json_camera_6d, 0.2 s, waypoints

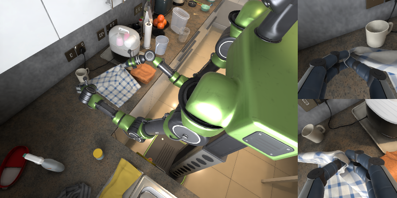R -186 -249 1105, -66 3 75, 68 -40 61, 0, tips 0 -6 144, 12 4 146, -12 1 147. L -462 -77 1004, -77 -16 62, 63 -34 70, 0, tips 0 4 145, 12 -6 147, -12 -4 146. Base. Camera 1903, 9 -54 -84
{"right": {"position": [-0.186, -0.249, 1.105], "rotation": [-0.320, -0.915, -0.245, 0.681, -0.401, 0.613], "gripper": 0.000, "thumb": [0.000, -0.006, 0.144], "index": [0.012, 0.004, 0.146], "middle": [-0.012, 0.001, 0.147]}, "left": {"position": [-0.462, -0.077, 1.004], "rotation": [-0.098, -0.928, -0.360, 0.632, -0.338, 0.698], "gripper": 0.000, "thumb": [0.000, 0.004, 0.145], "index": [0.012, -0.006, 0.147], "middle": [-0.012, -0.004, 0.146]}, "base": [0.000, 0.000, 0.000]}

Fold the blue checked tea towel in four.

{"right": {"position": [-0.206, -0.225, 1.088], "rotation": [-0.319, -0.916, -0.244, 0.681, -0.401, 0.613], "gripper": 0.000, "thumb": [0.000, 0.022, 0.126], "index": [0.012, -0.017, 0.134], "middle": [-0.012, -0.022, 0.133]}, "left": {"position": [-0.482, -0.053, 0.987], "rotation": [-0.098, -0.928, -0.360, 0.632, -0.337, 0.698], "gripper": 0.000, "thumb": [0.000, -0.024, 0.126], "index": [0.012, 0.018, 0.134], "middle": [-0.012, 0.017, 0.134]}, "base": [0.000, 0.000, 0.000]}
